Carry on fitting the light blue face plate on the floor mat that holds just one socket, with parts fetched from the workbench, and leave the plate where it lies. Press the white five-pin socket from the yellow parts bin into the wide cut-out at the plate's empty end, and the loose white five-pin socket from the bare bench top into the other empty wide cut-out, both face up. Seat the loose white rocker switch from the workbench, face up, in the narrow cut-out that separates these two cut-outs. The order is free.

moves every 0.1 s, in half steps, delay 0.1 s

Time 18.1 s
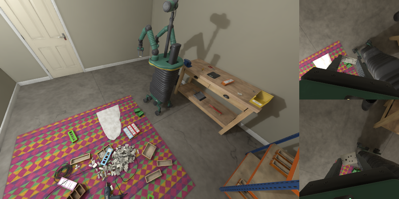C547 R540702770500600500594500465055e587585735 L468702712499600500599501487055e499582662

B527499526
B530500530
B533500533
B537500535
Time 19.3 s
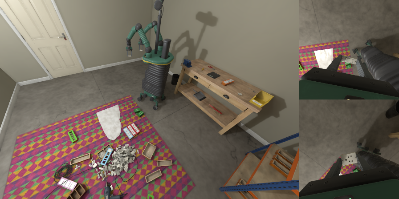C547 R461703786500600499600500501055e515585770 L415702705499600500597501524055e460582669

B559501558
B561502560
B563502561
B565502563
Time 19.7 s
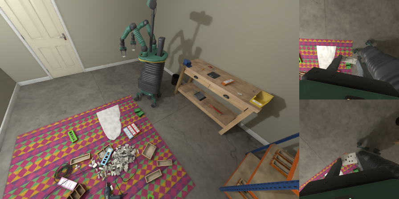C547 R420702782500600499598500519055e475585777 L390702695499600500591501541055e441582668

B567504564
B568503566
B569502568
B570502569
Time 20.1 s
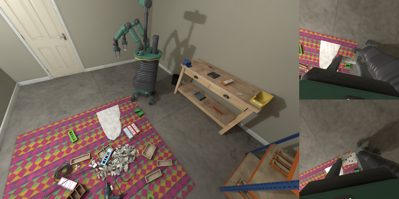C547 R377702769500600499592500539055e430585774 L365702678499600500581501559055e419583660

B570502570
B571502571
B572501571
B572502571
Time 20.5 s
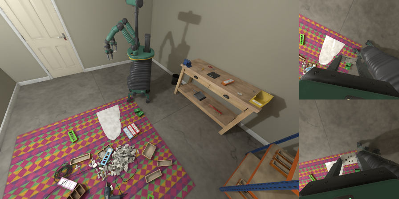C547 R335702746500600499581500558055e385585763 L344702654499600500566501575055e399583649

B573503572
B574503573
B574503573
B574503572
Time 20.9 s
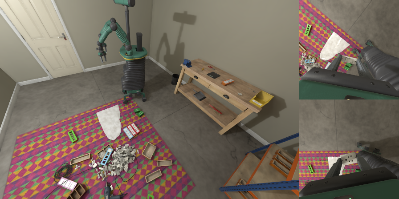C547 R296702713501600500566500575055e342585740 L326702625500600499547501588055e382583633

B574503572
B573503572
B573502572
B572502571
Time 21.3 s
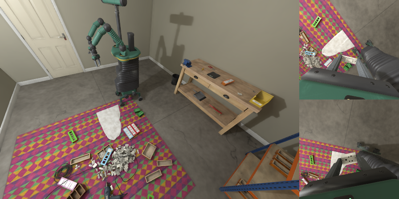C547 R267702672500600500547500588055e306585709 L316702593500600499526501597055e368583614

B571502570
B571503569
B570503568
B568502567
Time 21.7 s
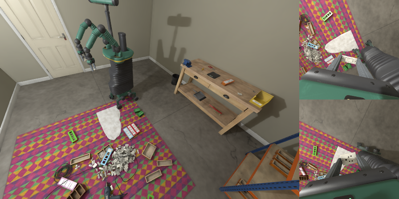C547 R248702627501600500527500596055e279585672 L313702561500600499504501600055e360583593

B568501566
B566502565
B564503563
B562503562
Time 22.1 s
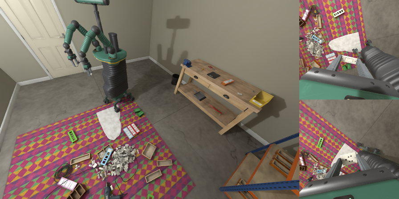C547 R239702583501600500507500600055e260585634 L316702531500600500484500599055e356583572

B560505561
B557502556
B555500554
B554499552
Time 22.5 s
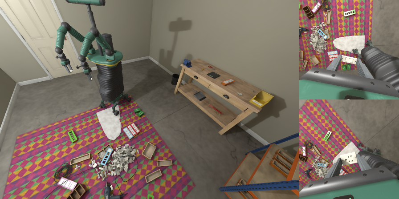C547 R241702541500600500488500599055e251585596 L326702504500600500466500594055e357583553

B551499550
B548500548
B546501545
B543501542
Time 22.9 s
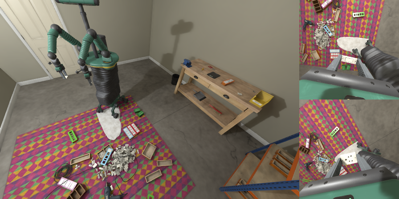C547 R247702508501600500473500596055e248585564 L336701486500600499452501588055e360583537

B541500540
B538500538
B535500534
B532500531
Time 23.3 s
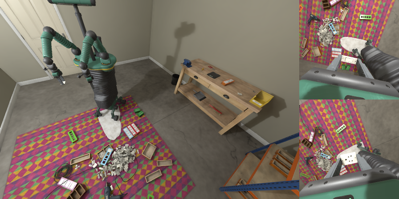C547 R256702482500600500461500592055e250585539 L348702470500600500441500581055e364583526

B529500529
B526500526
B523500522
B519500519
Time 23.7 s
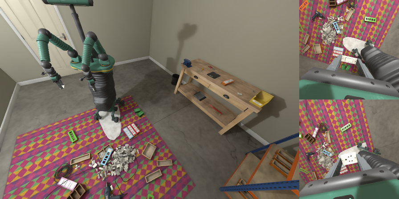C547 R264702465500600500453500588055e253585522 L356702461500600499434501576055e367583518

B517501515
B514501512
B511501509
B507500506
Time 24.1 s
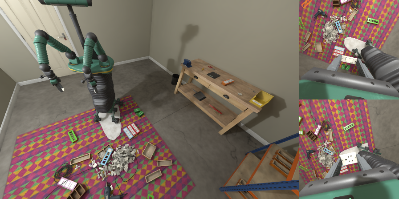C547 R269702454500600501449500586055e254585514 L362702455500600500431500573055e369582515

B503499503
hold
hold
hold
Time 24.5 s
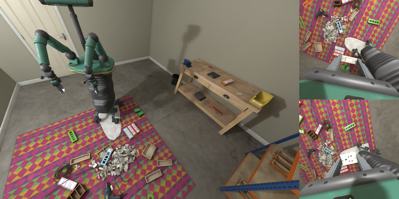C547 R270702453500600500449500586055e254585513 L363702455500600500431500572055e368582514

hold
hold
hold
hold
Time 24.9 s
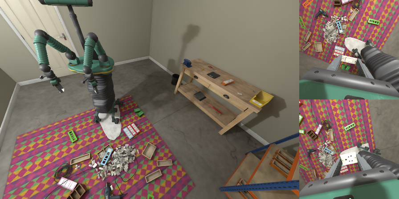C547 R270702453500600500449500586055e254585513 L362702455500600500431500572055e368582514

hold
hold
hold
B503499502
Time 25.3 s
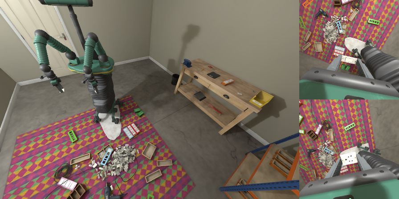C547 R270702454500600500449500586055e254585513 L362702455500600500431500572055e368582515

B510497506
B518494512
B527491518
B535488523
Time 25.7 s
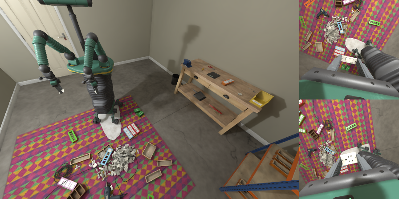C547 R272702445500600500446500584055e254585503 L364702450500600499428501569055e368582508

B542486527
B548485531
B554484535
B558483538
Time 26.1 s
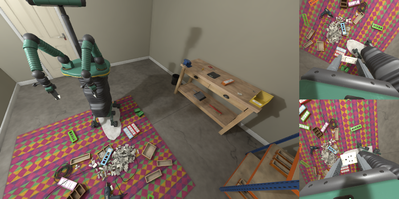C547 R277702420500600500438500578055e254585476 L368702434500600499422501562055e367583492

B561482540
B564481541
B565481541
B563481541
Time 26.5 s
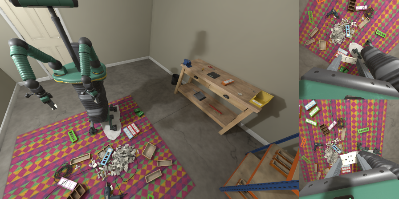C547 R288702388500600500428500570055e259585441 L377702413500600500414501552055e369582471

B561481540
B559482538
B555483536
B549485532
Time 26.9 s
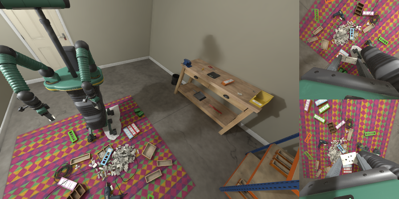C547 R303702359500600501421500561055e267585409 L388702395500600500409501541055e372582452

B543487528
B537489524
B529491519
B520493513
